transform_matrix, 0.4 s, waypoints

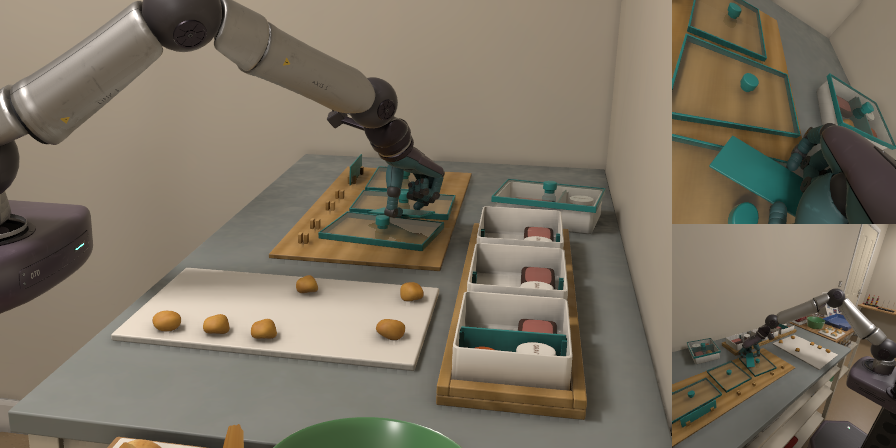R 594 404 884, 0 0 -100, 51 86 0, 21, tips 17 22 107, 17 72 107, 6 44 64, -10 42 57, -22 42 51. Base. Camera 800 -1045 1322, -21 93 -30, 97 22 0
matrix: -0.862 0.507 0.002 0.594 0.507 0.862 -0.005 0.404 -0.005 -0.003 -1.000 0.884; gripper: 0.021; thumb: 0.017 0.022 0.107; index: 0.017 0.072 0.107; middle: 0.006 0.044 0.064; ring: -0.010 0.042 0.057; little: -0.022 0.042 0.051
base: 0.000 0.000 0.000

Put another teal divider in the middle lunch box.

matrix: -0.841 0.541 0.000 0.599 0.541 0.841 0.003 0.396 0.002 0.002 -1.000 0.939; gripper: 0.006; thumb: 0.017 0.028 0.105; index: 0.018 0.067 0.106; middle: 0.006 0.045 0.064; little: -0.021 0.041 0.052
